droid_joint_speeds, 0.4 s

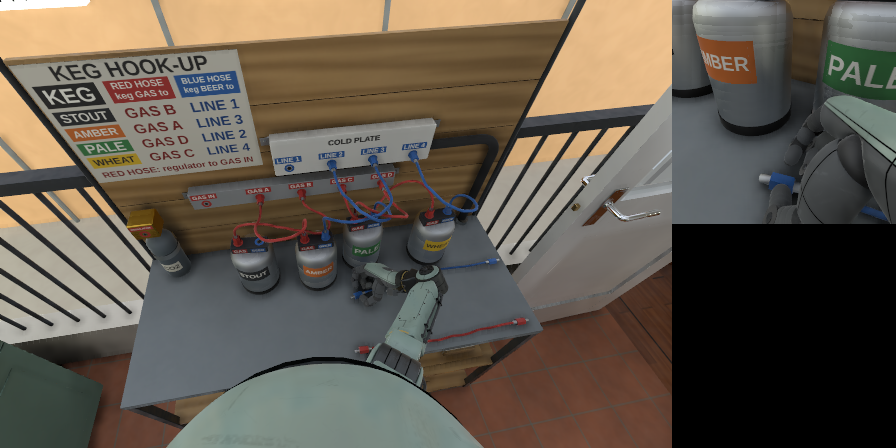R joints 35 24 49 50 -79 -55, 570 -116 13, -17 54 -82, 95 31 0, 14, tips 22 33 129, 23 80 131, 8 53 89, -14 48 79. Torso joints 692. Base. Camera 106 -6 946, 63 -5 -78, -9 -100 0

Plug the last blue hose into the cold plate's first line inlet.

[-0.01, 0.06, -0.21, 0.03, 0.11, -0.12, 0.88, 0.000, 0.000, 0.000, 0.000, 0.000, 0.000, 0.000, 0.000, 0.000, 0.000, 0.000, 0.000, 0.000, 0.000, 0.000, 0.000]
